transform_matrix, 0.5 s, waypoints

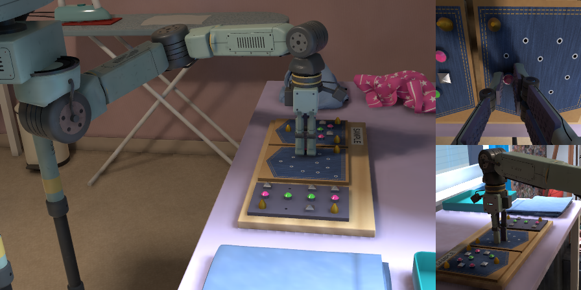R 737 165 48, 0 0 -100, -4 -100 0, 14. Camera 761 -971 556, -18 90 -40, 98 17 -6
matrix: 0.999 -0.036 0.000 0.737 -0.036 -0.999 0.001 0.165 0.000 -0.001 -1.000 0.048; gripper: 0.014

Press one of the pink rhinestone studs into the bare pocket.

matrix: 0.999 -0.037 0.002 0.737 -0.037 -0.999 0.001 0.165 0.002 -0.001 -1.000 0.032; gripper: 0.000
